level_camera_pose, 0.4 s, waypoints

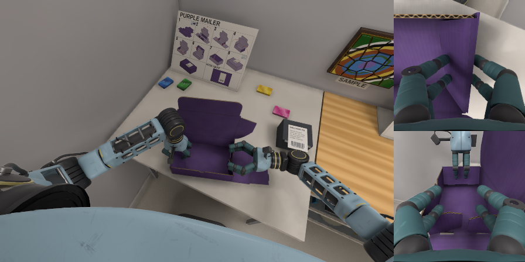R 133 604 252, -97 17 15, 15 -1 99, 54, tips 19 -35 131, 19 35 131, -19 36 131, -19 -36 131. L -75 645 290, 0 100 1, -99 0 14, 30, tips 19 24 130, 19 -22 130, -19 -20 130, -19 24 130. Base. Head 13 59. Camera 1515, 0 85 52, 100 0 0
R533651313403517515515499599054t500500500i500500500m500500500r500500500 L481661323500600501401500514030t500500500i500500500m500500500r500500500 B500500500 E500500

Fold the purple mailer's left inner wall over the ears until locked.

R534654313403518515515500599055t500501500m500516499r500492500 L479664323504600499401504514015t500492499i500510498m500511497r500488497
